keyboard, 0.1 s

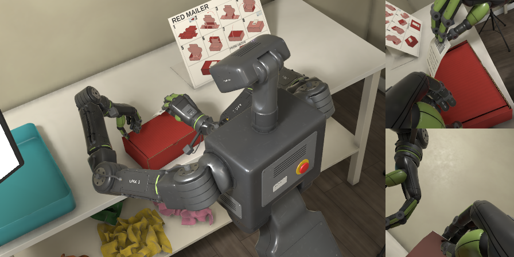R -194 1200 1344, -56 48 67, -45 -86 24, 0, tips 15 41 123, 21 52 125, 4 52 125, -12 51 121, -27 50 110. L -320 1257 1295, 10 98 -14, -71 -3 -70, 24, tips 15 -28 124, 21 -66 125, 4 -67 126, -13 -67 122, -27 -69 109. Base. Camera 1391, -6 69 72, 100 9 0

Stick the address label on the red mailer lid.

R> a5 f2 s4
